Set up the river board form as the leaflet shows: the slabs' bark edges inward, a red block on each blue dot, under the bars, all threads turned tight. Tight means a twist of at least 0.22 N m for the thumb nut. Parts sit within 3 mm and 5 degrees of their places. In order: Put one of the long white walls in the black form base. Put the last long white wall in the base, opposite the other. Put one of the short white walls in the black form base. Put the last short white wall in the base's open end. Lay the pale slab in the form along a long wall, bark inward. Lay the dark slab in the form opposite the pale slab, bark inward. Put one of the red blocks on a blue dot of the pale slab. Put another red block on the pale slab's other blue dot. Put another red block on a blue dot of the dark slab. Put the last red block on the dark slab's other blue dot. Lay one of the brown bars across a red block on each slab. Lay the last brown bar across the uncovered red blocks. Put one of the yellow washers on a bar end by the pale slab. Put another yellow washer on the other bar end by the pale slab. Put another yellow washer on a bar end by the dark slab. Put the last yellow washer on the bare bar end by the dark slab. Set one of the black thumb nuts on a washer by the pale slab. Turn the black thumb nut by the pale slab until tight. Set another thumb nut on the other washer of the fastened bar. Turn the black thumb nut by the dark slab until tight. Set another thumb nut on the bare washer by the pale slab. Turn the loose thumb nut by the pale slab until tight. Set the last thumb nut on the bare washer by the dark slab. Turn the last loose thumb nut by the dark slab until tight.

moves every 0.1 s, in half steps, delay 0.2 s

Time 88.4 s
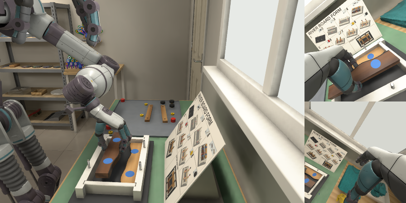C521 R457506355500600500600500495119t521486652i530630654m506630655e333484303 L462614428501600500400501507046t521476653i534407654m509412654e436564546

L494502496
L496508496
L498512498500498500500
L500512500
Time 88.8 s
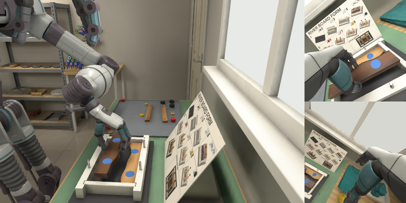C521 R457506355500600500600500495119t521486652i530630654m506630655e333484303 L462615427501600500400501507046t520476653i534407654m509412654e436565546

L500510500
L500510502e500498502
L500514500e500498502
L500520500e496504502
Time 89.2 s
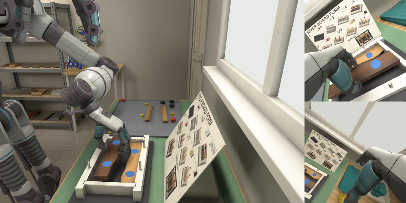C521 R457506355500600500600500495119t521486652i530630654m506630655e333484303 L461618427501600500400501506046t520476653i534407654m509412654e435565545

L498530500e492510501
L500532500
L502528500
L500520500
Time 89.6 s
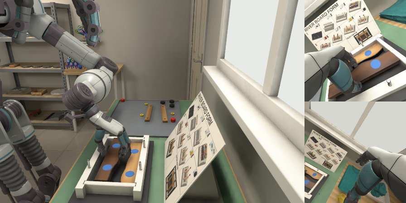C521 R457507355500600500600500495119t521486652i530630654m506630655e333484303 L462624427501600500400501506046t520476653i534407654m509412654e434567545

L500512500
hold
hold
hold
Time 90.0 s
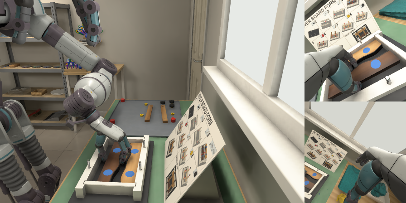C521 R457506355500600500600500495119t521486652i530630654m506630655e333484303 L462627427501600500400501507046t520476653i534407654m509412654e433568545

L500500502t501488498i500506499m500506498
Lt500501500i500501500m500501500
L500500500i500499500m500499500
hold
Lt500500499i500499500m500499500
Lt500501500i500499500m500499500
Lt500504500i500496500m500496500
Lt500505500i500495500m500496500
Lt500505500i500497500
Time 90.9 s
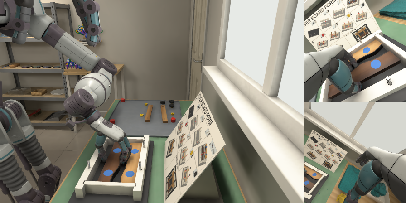C521 R457507355500600500600501495119t521486652i530630654m506630655e333484303 L462627427501600500400501506051t520478653i534404655m509410655e433568545

Lt500506500i500501500
Lm500501500
Lt500506500i500502500m500501500
L496500500t500506500i500502500
Lt500507500
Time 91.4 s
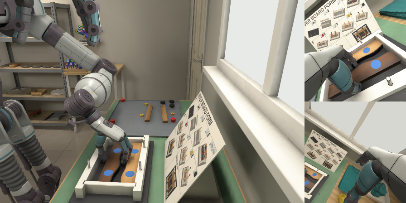C521 R457507355499600500600501495119t521486652i530630654m506630655e333484303 L462627427501600500400501506054t521479653i534403655m509407655e433568546

hold
L496496500501500508500
L496490500502500522500t500508500
L496486500502502532500e512486497
L496486500501502536500e514484495
L494486502501500538500i500501500
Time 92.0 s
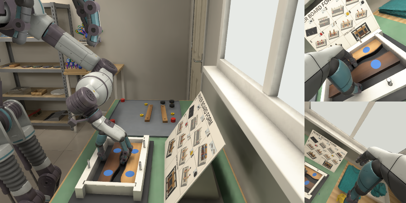C521 R457507355500600500600500495119t521486652i530630654m506630655e333484303 L461626428490600501401490506057t520483653i534403655m509407655e434567545

L486488501501500538500t500504501
L480490501502500530500
L476494500501500516500
L478498500t499511501
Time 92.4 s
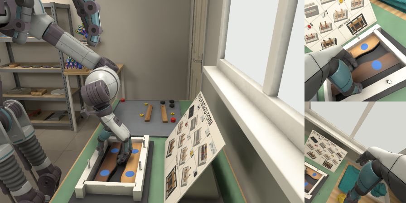C521 R457507355499600500600501495119t521486652i530630654m506630655e333484303 L458623428462593502408462506051t521476653i534403655m509407655e435566543

L490498501t500499500
Lt500496500
Lt500496499i500502500
hold
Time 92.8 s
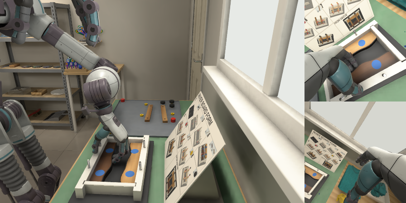C521 R456506355500600500600500495119t521486652i530630654m506630655e333484303 L455622428460592502408460506058t521484654i534403655m509407655e435566543

hold
L502498500
L506492500i499501499
L508476503500502500500
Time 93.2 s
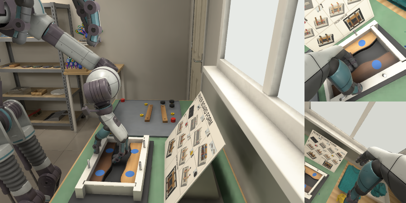C521 R457507355500600500600500495119t521486652i530630654m506630655e333484303 L455622428460592502408460506056t521482653i534404655m509407655e435566543

L511462509500504498500t501498500i500502500m500502500
L526462532500512496500t501495501i500503501m500505500e520468533
L542468557500520494500t501491501i500503501m500505500
L557472574499524492500t500495500i500505500m500504500
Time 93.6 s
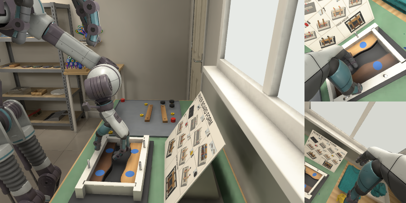C521 R457506355500600500600500495119t521486652i530630654m506630655e333484303 L458617429461592503408461508053t521481653i533406654m509408655e437563546

L562476583497526492500t500495500i500505500
L564480585497528492500t500497499i500502499m500502499
L564484585497530492500t501490498i500504499m500505498e496456588
L566492585497530492500t500498500i500501500m500499500e492458586
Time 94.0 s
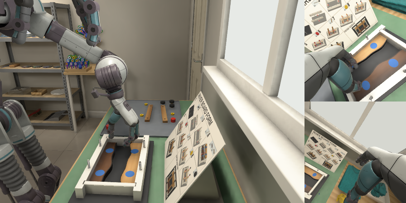C521 R457506355500600500600500495119t521486652i530630654m506630655e333484303 L470611445468594509409467526041t522474654i533412655m509413655e438555563

L566496587497528490500t500496499i500502500m500501500e484462583
L564504589495528492500t499503501i500500501m500497501e478470579
L566502589493530491500e475470574
L566506587493530491500e475474568
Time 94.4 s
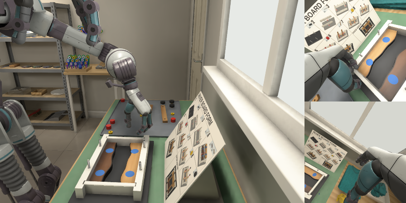C521 R457507355500600501600500495119t521486652i530630654m506630655e333484303 L484610464477596513415474546033t522468652i533414654m509415654e436546580

L566510587493528491500e476474560
L564514587492528493500
L566512589492528493500
L564514589493528491500
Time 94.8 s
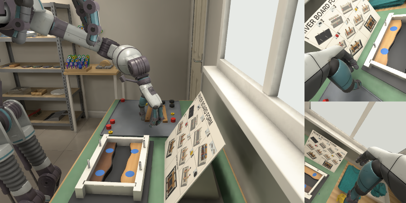C521 R457507355500600500600500495119t521486652i530630654m506630655e333484303 L498612482486598512426481565037t521471653i533414655m509413654e431541594

L564516587492530493500
L566516587492530493500
L566518587490528493500
L564520587490528495500
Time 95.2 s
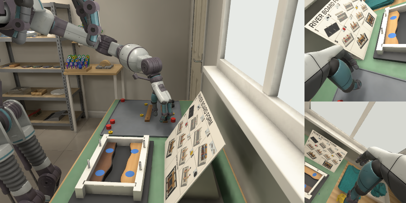C521 R457506355500600500600500495119t521486652i530630654m506630655e333484303 L512614500493599509441488580037t521471653i533414655m509413654e427538600

L562520583490528495500
L557518574492526495500e509506485
L547520566494522496500
L540516553496518496500
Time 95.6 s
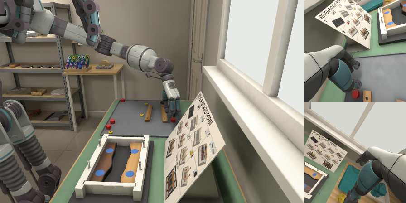C521 R457506355500600500600500495119t521486652i530630654m506630655e333484303 L526618518498600503459496591037t521471653i533414655m509413654e427540599

L529516540496514498500
L518508523498508498500
hold
hold
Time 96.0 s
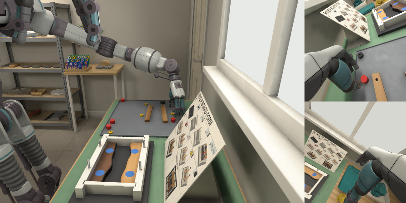C521 R457507355500600500600500495119t521486652i530630654m506630655e333484303 L534622529500600499470501595037t521471653i533414655m509413654e429542595

hold
L482514495502500500500
L469530492
L472542494502500500500
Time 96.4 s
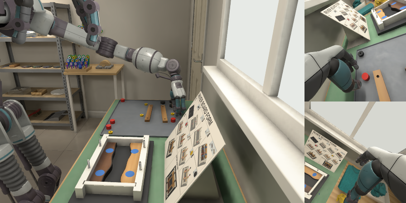C521 R457506355500600500600500495119t521486652i530630654m506630655e333484303 L533622529500600500470500596037t521471653i533414655m509413654e428542595

L488538497
L496534500
L498530500e501506492
L500514498
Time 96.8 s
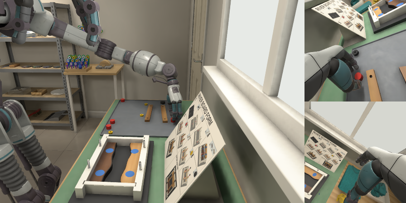C521 R457506355500600500600500495119t521486652i530630654m506630655e333484303 L529631528500600501470499596037t521471653i533414655m509413654e426546595

hold
hold
Lt500495500i500505500m500503500
Lt500494500i500506500m500505500
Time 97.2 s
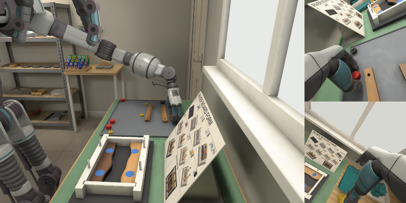C521 R457507355500600500600500495119t521486652i530630654m506630655e333484303 L529633528500600501470499596037t521471653i533414655m509413654e426546595

Lt500494500i500507500m500505500
Lt500495500i500507500m500505500
Lt500496500i500507500m500505500
Lt500501500i500502499m500505500
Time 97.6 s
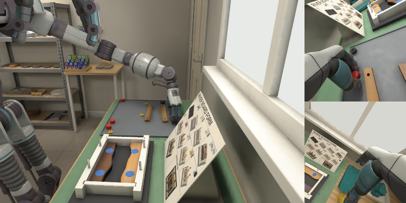C521 R457506355500600500600500495119t521486652i530630654m506630655e333484303 L529633528500600501470499596025t522465653i533421655m509418654e426546595

Lt500501500m500505500
Lt500497499i500504499m500500499
Lt501490498i500506499m500501499
Lt501486497i499507499m500503499
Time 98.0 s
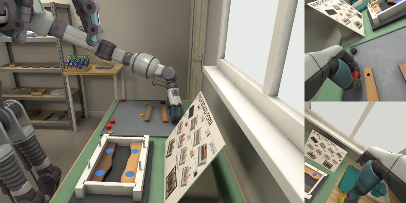C521 R457506355500600500600500495119t521486652i530630654m506630655e333484303 L529633528500600501470499596022t521466654i534424655m509423655e426546595

hold
Lm500504498
Li499507498
hold
